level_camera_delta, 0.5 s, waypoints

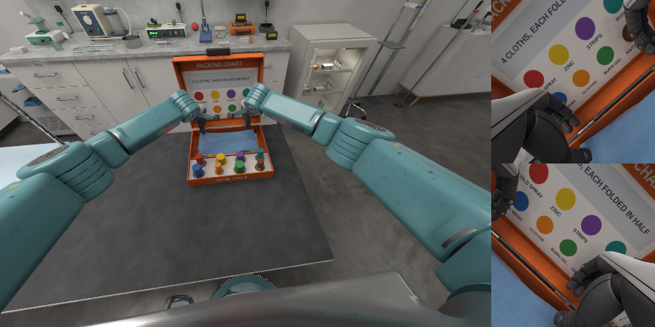R 4 440 568, -1 99 14, -14 -14 98, 36, tips 15 21 125, 21 72 126, 4 72 125. L -176 443 540, -2 99 13, 14 13 -98, 36, tips 15 -21 124, 21 -72 125, 4 -72 125. Base. Head -8 52. Camera 522, 0 79 62, 100 0 0

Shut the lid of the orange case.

R517435416485500498500t500500500i499499500m500500500 L508431418485500499501t500500500i500500500m500500500
